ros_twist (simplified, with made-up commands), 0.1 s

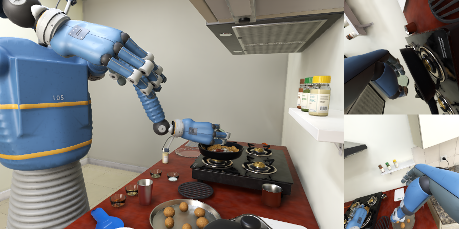R 774 -114 506, 8 76 -64, 99 -11 0, 136, tips 27 -7 198, 37 155 200, 7 156 200, -22 157 194. L 772 494 232, 17 98 -13, -99 17 0, 52, tips 26 -34 198, 42 -109 199, 11 -116 200, -19 -69 90. Camera 1216 -584 486, -56 82 -13, 83 56 2

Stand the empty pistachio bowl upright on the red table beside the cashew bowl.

right_twist: {linear: {x: -0.001, y: 0.061, z: -0.070}, angular: {x: -0.20, y: -0.20, z: 0.22}}
right_gripper: {position: 0.116}
right_thumb: {thumb_x: 0.001, thumb_y: 0.024, thumb_z: 0.002}
right_index: {index_x: 0.000, index_y: -0.038, index_z: -0.002}
right_middle: {middle_x: 0.000, middle_y: -0.038, middle_z: 0.000}
right_ring: {ring_x: 0.000, ring_y: -0.038, ring_z: 0.000}
left_twist: {linear: {x: -0.016, y: -0.014, z: 0.022}, angular: {x: -0.39, y: 0.05, z: 0.02}}
left_gripper: {position: 0.037}
left_thumb: {thumb_x: 0.000, thumb_y: 0.000, thumb_z: 0.000}
left_index: {index_x: 0.000, index_y: 0.000, index_z: 0.000}
left_middle: {middle_x: 0.000, middle_y: 0.000, middle_z: 0.000}
left_ring: {ring_x: 0.000, ring_y: 0.000, ring_z: 0.000}
